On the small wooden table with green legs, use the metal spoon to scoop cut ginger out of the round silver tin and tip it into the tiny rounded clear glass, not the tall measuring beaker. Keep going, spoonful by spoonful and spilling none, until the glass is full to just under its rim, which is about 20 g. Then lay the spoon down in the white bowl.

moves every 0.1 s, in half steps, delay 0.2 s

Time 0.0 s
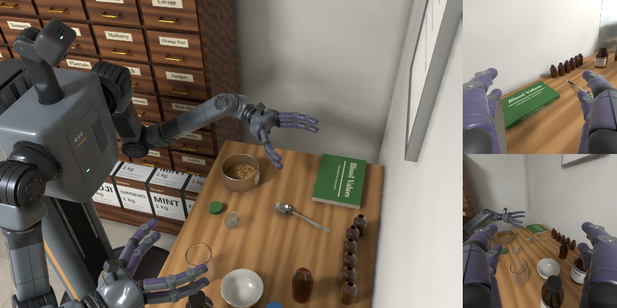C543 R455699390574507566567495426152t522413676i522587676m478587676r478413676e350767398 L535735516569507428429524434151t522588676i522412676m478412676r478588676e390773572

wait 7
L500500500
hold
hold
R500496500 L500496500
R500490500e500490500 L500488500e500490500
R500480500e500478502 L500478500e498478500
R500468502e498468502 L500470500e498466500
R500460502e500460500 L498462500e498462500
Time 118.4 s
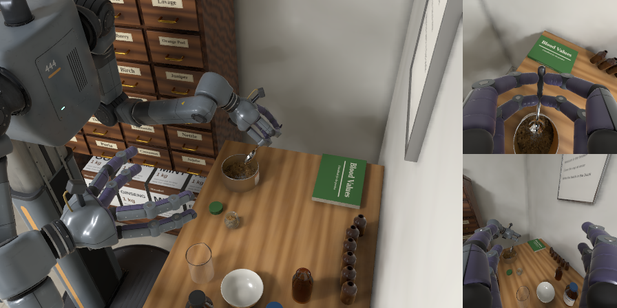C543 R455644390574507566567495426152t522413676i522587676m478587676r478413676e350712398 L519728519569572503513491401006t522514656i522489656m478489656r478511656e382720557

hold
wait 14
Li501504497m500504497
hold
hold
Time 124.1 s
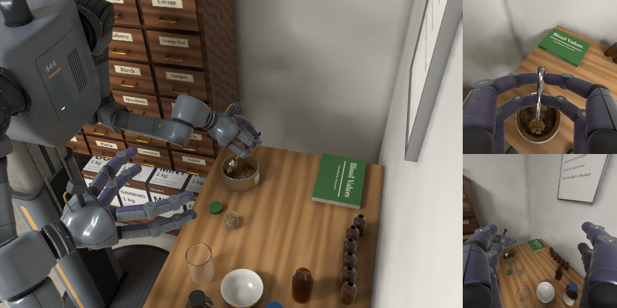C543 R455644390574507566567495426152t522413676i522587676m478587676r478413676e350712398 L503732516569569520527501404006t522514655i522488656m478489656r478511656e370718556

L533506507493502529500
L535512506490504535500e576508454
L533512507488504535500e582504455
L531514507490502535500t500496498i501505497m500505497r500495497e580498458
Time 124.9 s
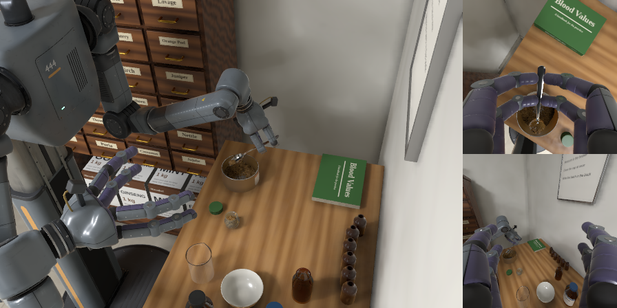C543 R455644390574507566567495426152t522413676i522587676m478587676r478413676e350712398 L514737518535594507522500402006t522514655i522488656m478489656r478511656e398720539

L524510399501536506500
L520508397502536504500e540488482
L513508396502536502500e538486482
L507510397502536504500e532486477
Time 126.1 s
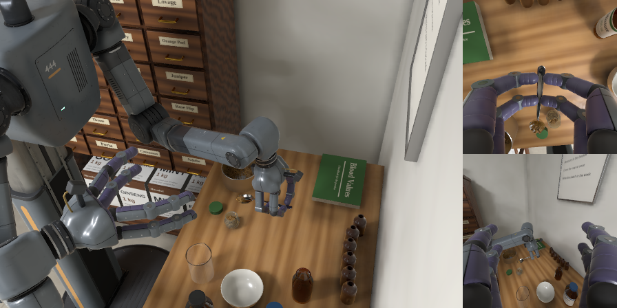C543 R455644390574507566567495426152t522413676i522587676m478587676r478413676e350712398 L516745455518598494451504413006t522514655i522488656m478489656r478511656e423711521

L477502456500512500500
L485500475500508500500
L493500489
L498500498
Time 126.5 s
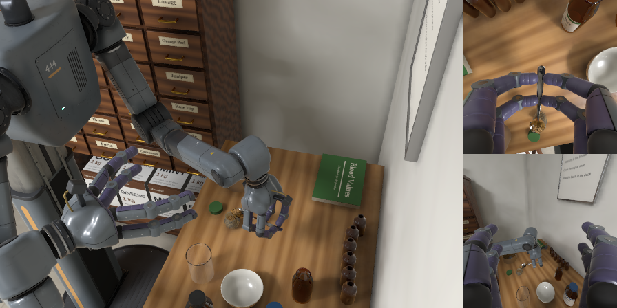C543 R455644390574507566567495426152t522413676i522587676m478587676r478413676e350712398 L510746441518598494438507422006t522514655i522488656m478489656r478511656e425709518

L500500502498500502500
hold
hold
hold
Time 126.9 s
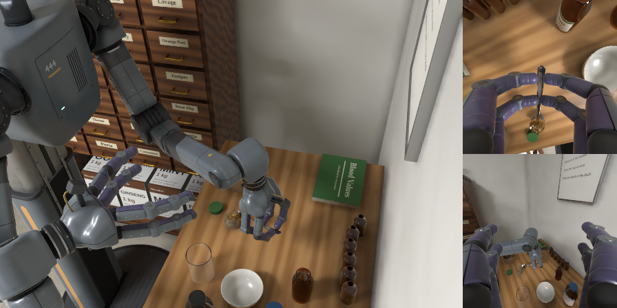C543 R455644390574507566567495426152t522413676i522587676m478587676r478413676e350712398 L509746440517598493436506423006t522514655i522488656m478489656r478511656e424709518

hold
hold
L498498502498500498500
L498496502495500494500
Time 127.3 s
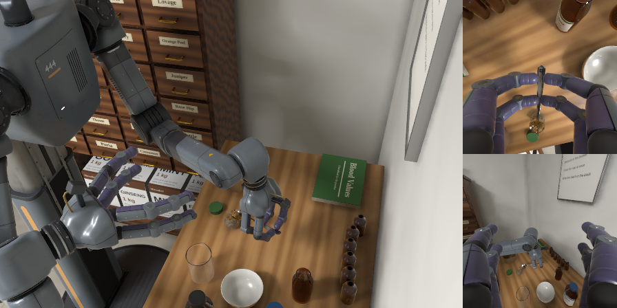C543 R455644390574507566567495426152t522413676i522587676m478587676r478413676e350712398 L509746439517598493436505423006t522514655i522488656m478489656r478511656e424709518

L496494504493500491500
L495490507489500489500
L491488509484500486500
L489482511480502482500
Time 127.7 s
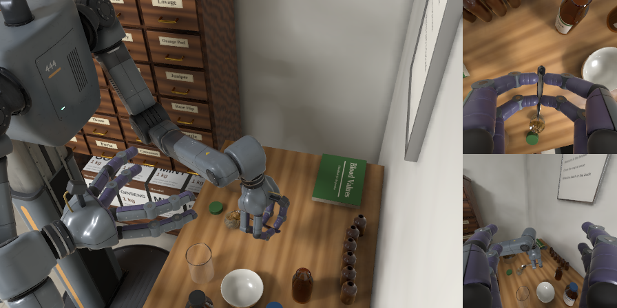C543 R456644390574507567567495426152t522413676i522587676m478587676r478413676e350712398 L509745440521597490437505423006t522514655i522488656m478489656r478511656e422711520

L487480513480502480500
L486478516480500480500
L484476516480500478500
L482474516480500478500
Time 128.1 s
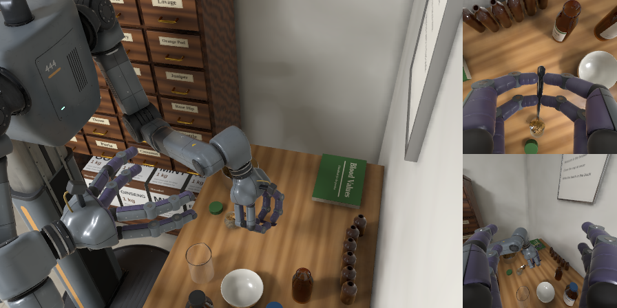C543 R455644390574507567567495426152t522413676i522587676m478587676r478413676e350712398 L507742441533591476436503423006t522514655i522488656m478489656r478511656e413716529

L482476518480500478500e450514561
L482478518482500478500e452510561
L482480518482500480500e451508555
L482482518482500482500
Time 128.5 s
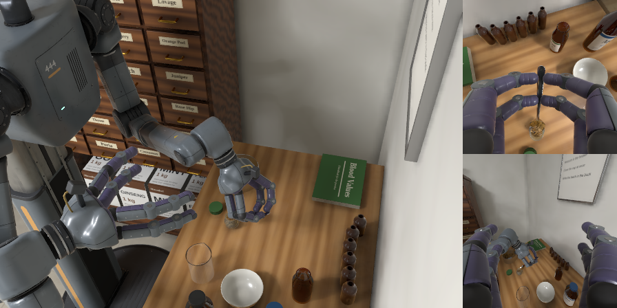C543 R455644390574507567567495426152t522413676i522587676m478587676r478413676e350712398 L504736445547580463437501422006t522514655i522488656m478489656r478511656e402720541

L482484516482500482500
L480484518482500480500
L478484520482500480500
L476486523482500480500
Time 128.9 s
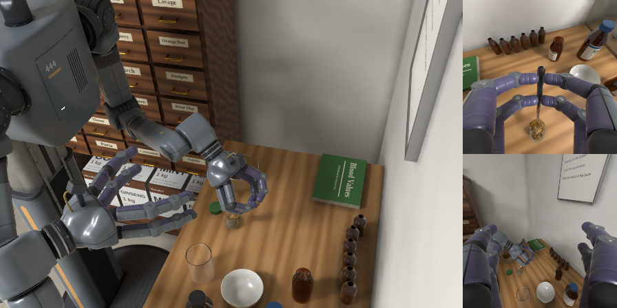C543 R455644390574507567567495426152t522413676i522587676m478587676r478413676e350712398 L500731448558566453437500422006t522514655i522488656m478489656r478511656e391721552

L476488523482500478500
L476490523480500478500
L478492520482500480500e435480535
L480494518484500484500e442480522
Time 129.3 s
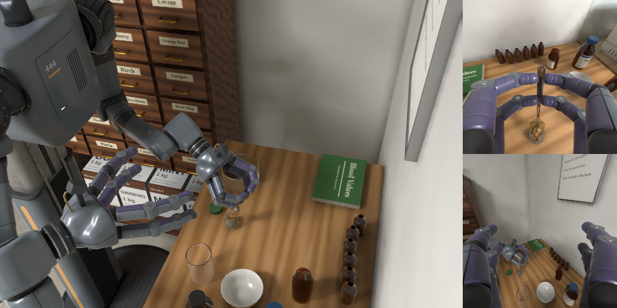C543 R455644390574507567567495426152t522413676i522587676m478587676r478413676e350712398 L495727452567549445437499422006t522514655i522488656m478489656r478511656e378719563

L487498511491500489500e463488508
Le486496499
L502500500
L504500498
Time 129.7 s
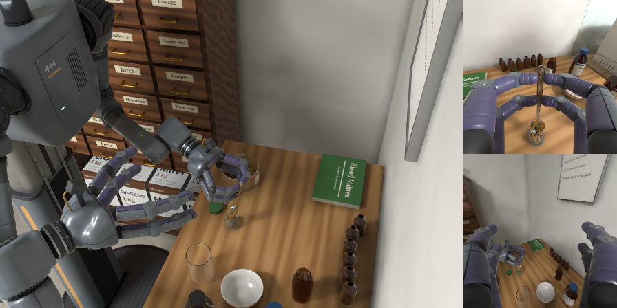C543 R455644390574507567567495426152t522413676i522587676m478587676r478413676e350712398 L491725456572535440436498423006t522514655i522488656m478489656r478511656e367715568

L509502491507500507500
L516504484514500515500
L526506479518500520500
L530508475523500526500
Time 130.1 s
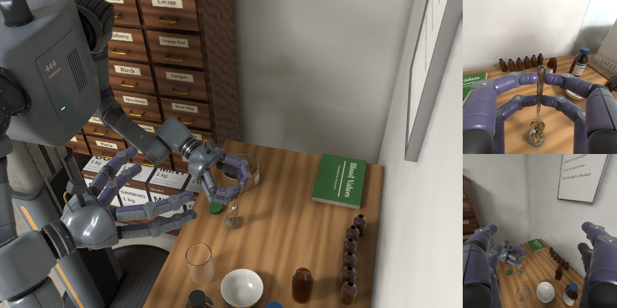C543 R455644390574507566567495426152t522413676i522587676m478587676r478413676e350712398 L492725455571537441437498423006t522514655i522488656m478489656r478511656e369716568

L529508473525500528500e591518446
L527508473525500528500e588512439
L524510477525500528500e581506431
L522508480525500528500e575500428
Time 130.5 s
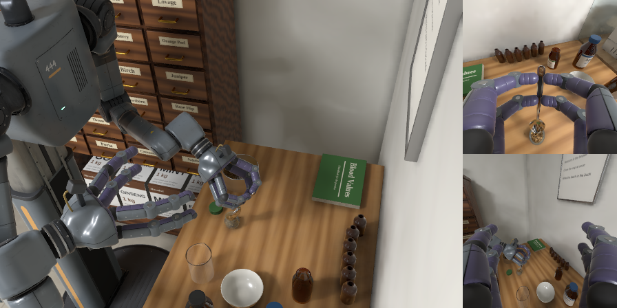C543 R456644390574507566567495426152t522413676i522587676m478587676r478413676e350712398 L498728450564557448437500422006t522514655i522488656m478489656r478511656e386720559

L522508480525500528500
L524506481525500528500
L525502491523498528500i501505498
L527496507521496526500
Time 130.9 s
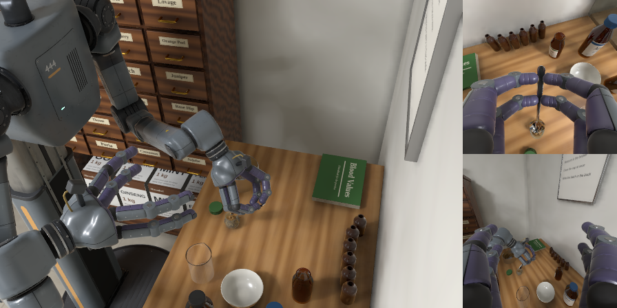C543 R455644390574507566567495426152t522413676i522587676m478587676r478413676e350712398 L502730446552575459437501422006t522514655i522488656m478489656r478511656e402720544

L525488546514492519500
L525484584505488512500e514498515
L523486602501482506500e498506534
L525488604498478502500e488508535
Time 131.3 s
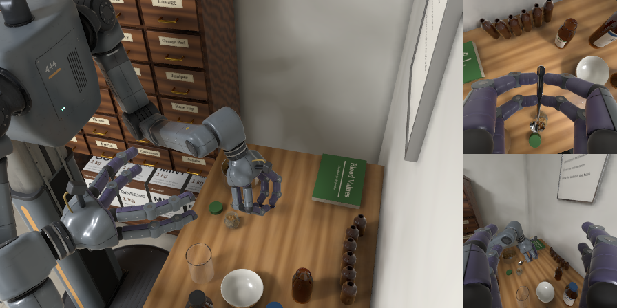C543 R456644390574507566567495426152t522413676i522587676m478587676r478413676e350712398 L508731449536590475439502421006t522513655i522488656m478489656r478511656e414717533

L524490600496474498500e479508534
L524492598496472496500
L520496598495470494500
L516498599495468490500
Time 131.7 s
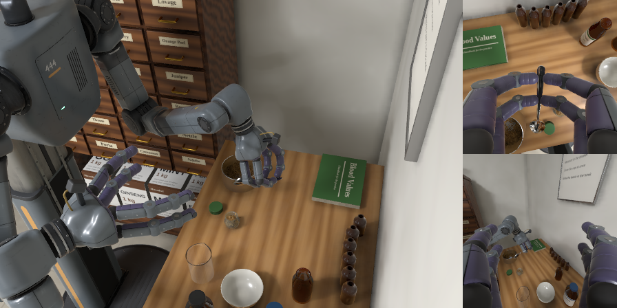C543 R455644390574507567567495426152t522413676i522587676m478587676r478413676e350712398 L513728471538590478453499412006t522513655i522488656m478489656r478511656e411719541

L512498595495466486500e454508537
L507498592496466484500e452506537
L503500586496468484500e447504532
L500502580498468484500e444502526
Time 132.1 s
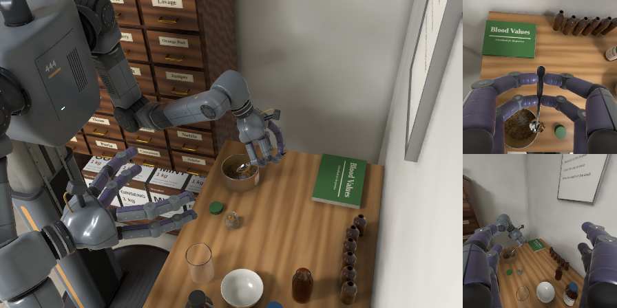C543 R455644390574507567567495426152t522413676i522587676m478587676r478413676e350712398 L517727493548586484475496403006t522513655i522488656m478489656r478511656e402720548

L498504575498468484500e444500522
L495504569500470484500
L492506555500474484500
L492504539501480488500
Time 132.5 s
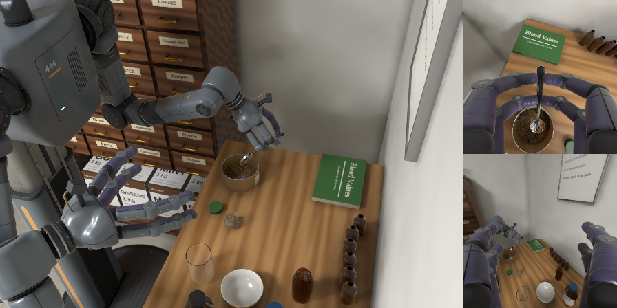C543 R455644390574507567567495426152t522413676i522587676m478587676r478413676e350712398 L518727511560580495498495400006t522513655i522488656m478489656r478511656e390721554

L494504523501488492500
L497502510502494496500
L500502504502496498500
hold
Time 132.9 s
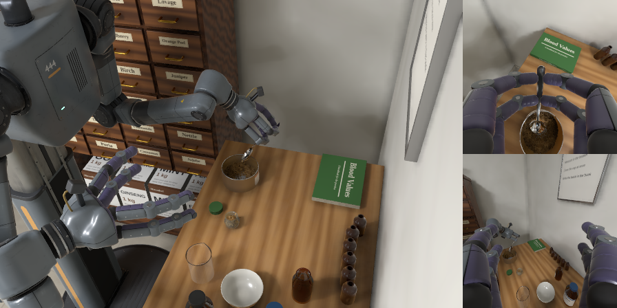C543 R455644390574507567567495426152t522413676i522587676m478587676r478413676e350712398 L517728521567574504513494401006t522513655i522488656m478489656r478511656e381720556

L500500500
hold
hold
hold
L496504500502500498500
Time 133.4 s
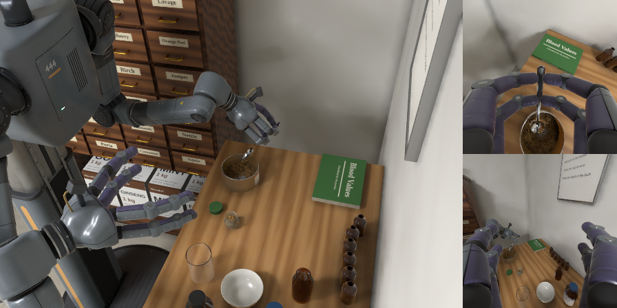C543 R455644390574507566567495426152t522413676i522587676m478587676r478413676e350712398 L517728522568573506514495401006t522513655i522488656m478489656r478511656e380720556

L494508499501500494500
L490514499503500488500
L486520499504500483500
L484526500504500483500e455486527
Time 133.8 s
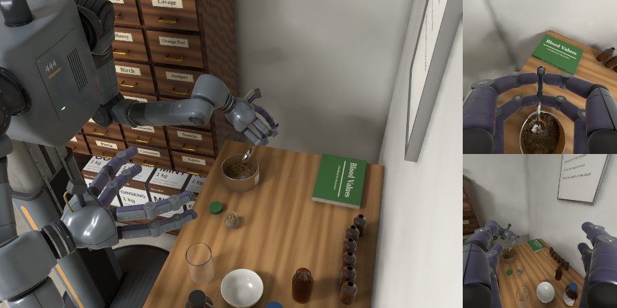C543 R456644390574507566567495426152t522413676i522587676m478587676r478413676e350712398 L516729522570571507514495401006t522513655i522488656m478489656r478511656e378720556

L486528499503500486500e460486526
L490528499501500490500t500497499i501506497
L492526499
L492524499502500498500
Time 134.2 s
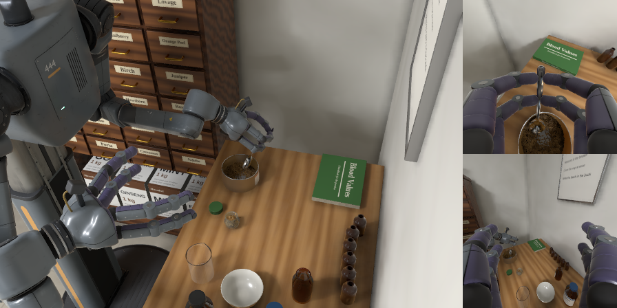C543 R455644390574507567567495426152t522413676i522587676m478587676r478413676e350712398 L513735521578562509514497401006t522513655i522488656m478489656r478511656e369717561

L492522499
L492516499498500504500
L492510501497500510500
L494512501496500519500
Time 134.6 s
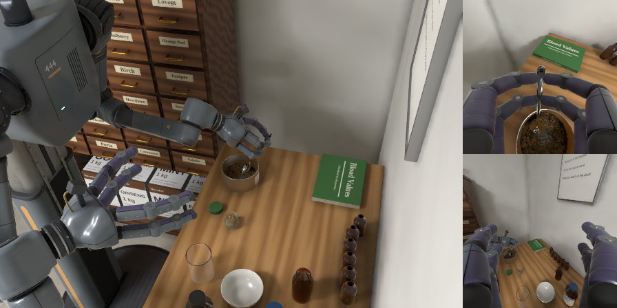C543 R455644390574507566567495426152t522413676i522587676m478587676r478413676e350712398 L511740521579561509514497401006t522513656i522488656m478489656r478511656e366716562

L496514500496500523500e527510491
L494516501496500523500
L492518501496500523500
L492516501496500523500
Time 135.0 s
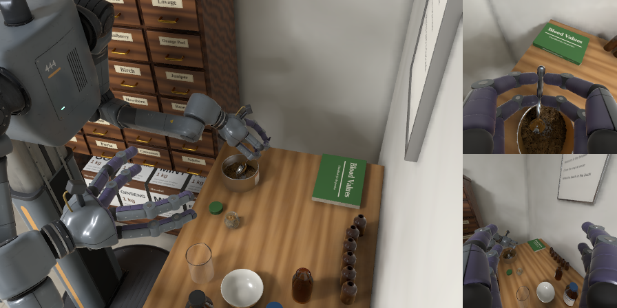C543 R455644390574507566567495426152t522413676i522587676m478587676r478413676e350712398 L510743521571570508514496401006t522513656i522488656m478489656r478511656e368717560

L492516501498500522500
L492516501500498520500
L492510499502496516500
L492492499505494508500
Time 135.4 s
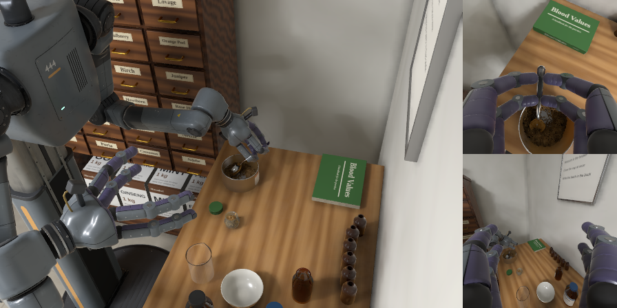C543 R455644390574507566567495426152t522413676i522587676m478587676r478413676e350712398 L508747521557582506515497401006t522513656i522488656m478489656r478511656e373719557

L492476499508494497500
L488466499509496487500e489498511
L484462498508496481500e474492521
L483462496506498477500e464488524
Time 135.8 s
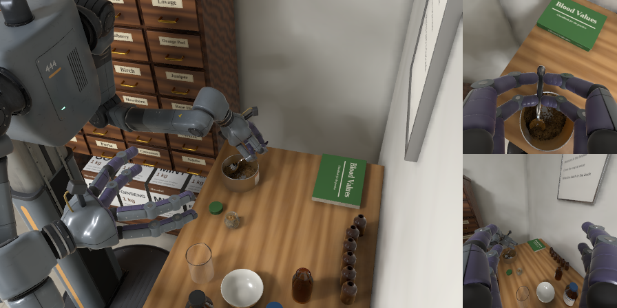C543 R456644390574507566567495426152t522413676i522587676m478587676r478413676e350712398 L506745521555583512519501402006t522513656i522488656m478489656r478511656e375720554

L483464496505498475500e462488524
L490472497504498481500
L498478496501500490500
L506482495
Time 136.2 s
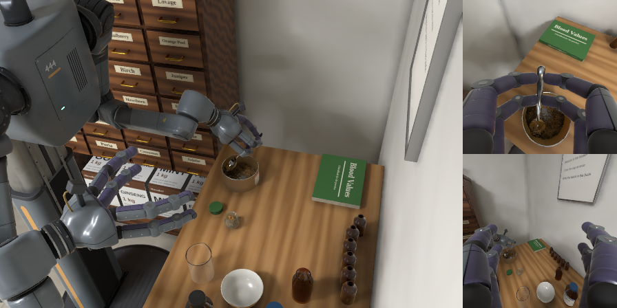C543 R455644390574507567567495426152t522413676i522587676m478587676r478413676e350712398 L503737521568572516521502402006t522513656i522488656m478489656r478511656e369717559

L508486495500500502500
L510488497501500506500
L512492499499500510500
L518498498496500517500
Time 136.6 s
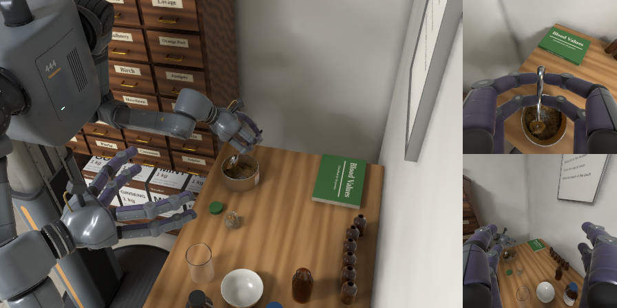C543 R455644390574507566567495426152t522413676i522587676m478587676r478413676e350712398 L504733520569570516521502402006t522513656i522488656m478489656r478511656e369718559

L524502498495502525500
L528506497493504531500
L530510499492502535500e582508453
L530514497490502537500e588504455
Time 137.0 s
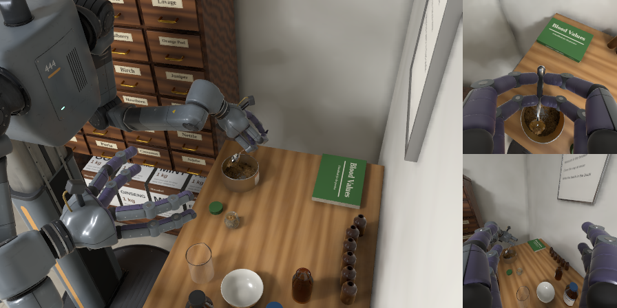C543 R455644390574507566567495426152t522413676i522587676m478587676r478413676e350712398 L507733519561578514520502402006t522513656i522488656m478489656r478511656e377720552

L530514495490502537500
L534514482493506533500
L540516462495512527500
L544514435498522518500
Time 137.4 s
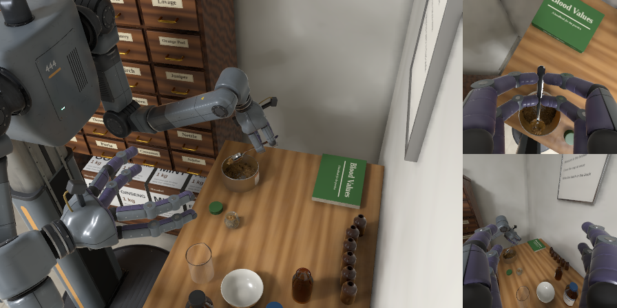C543 R455644390574507566567495426152t522413676i522587676m478587676r478413676e350712398 L514737518535593507518500402006t522513656i522488656m478489656r478511656e395721542

L543510415501530508500
L538508404500534504500
L530508398500536504500e550482479
L521510395502536504500e546480479
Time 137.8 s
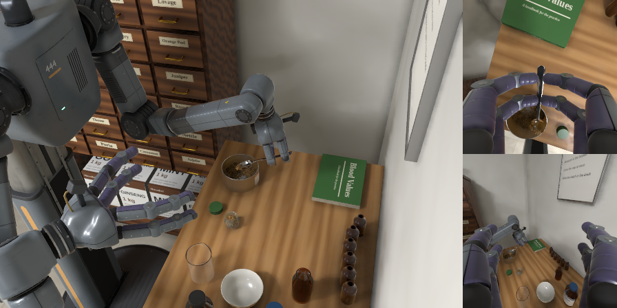C543 R456644390574507566567495426152t522413676i522587676m478587676r478413676e350712398 L523740502524597501499501400006t522513656i522488656m478489656r478511656e412718534

L513512394502534504500
L497512394500534504500
L483512395502534504500
L473512396502534502500
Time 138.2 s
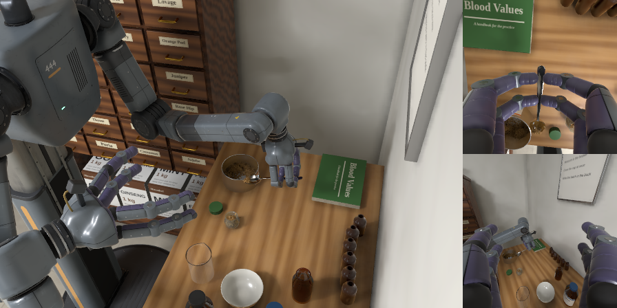C543 R456644390574507566567495426152t522413676i522587676m478587676r478413676e350712398 L527742479519598497473503404006t522513656i522488656m478489656r478511656e423713528

L467512397502532502500
L460514404502528504500e505488469
L455512410502526504500e510490485
L454510426502522504500e512492497
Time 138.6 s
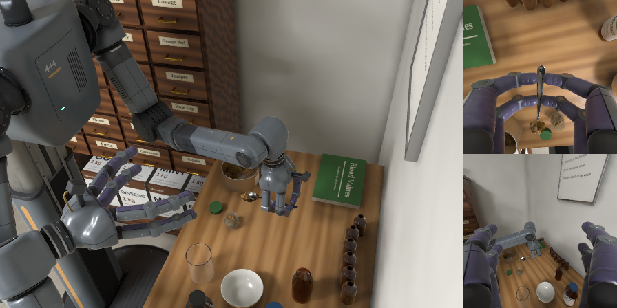C543 R455644390574507566567495426152t522413676i522587676m478587676r478413676e350712398 L521745456516599496450505414006t522513656i522488656m478489656r478511656e426709520

L460506446502516502500e505494493
L470506465500510502500e497498492
L480502480
L491500491500502500500
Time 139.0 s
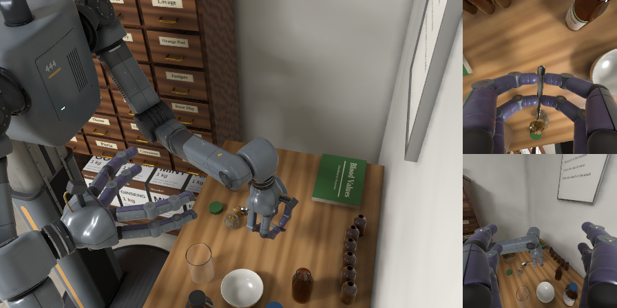C543 R456644390574507566567495426152t522413676i522587676m478587676r478413676e350712398 L511747441514599497438506422006t522513656i522488656m478489656r478511656e428707517

L498500498500502500500
hold
hold
hold
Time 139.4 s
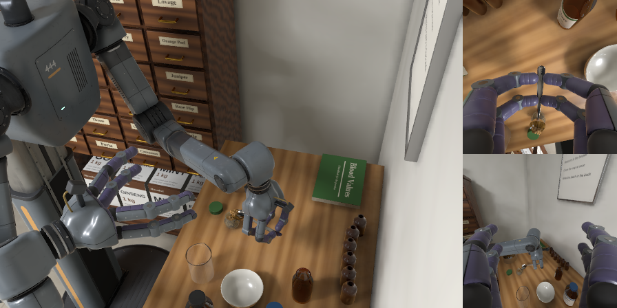C543 R455644390574507566567495426152t522413676i522587676m478587676r478413676e350712398 L509748439513599496436506423006t522513656i522488656m478489656r478511656e427707516

hold
L498498500498500498500
L498494502496500496500
L494490505491500491500
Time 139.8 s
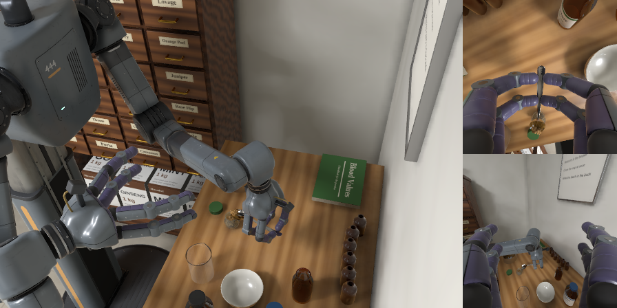C543 R455644390574507566567495426152t522413676i522587676m478587676r478413676e350712398 L510748440513599496436506423006t522513656i522488656m478489656r478511656e427707516

L493486507484500486500
L489482509480500482500
L485478512480500478500
L483476512478500478500
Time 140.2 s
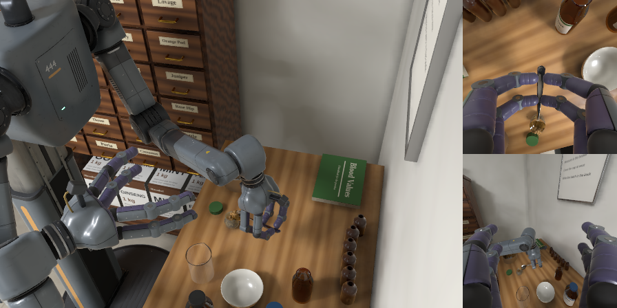C543 R456644390574507567567495426152t522413676i522587676m478587676r478413676e350712398 L509745440522597487437504423006t522513656i522488656m478489656r478511656e423711520

L483476514477500476500
L484474518479500476500
L482474518479500476500
L480474518480500478500e450514561
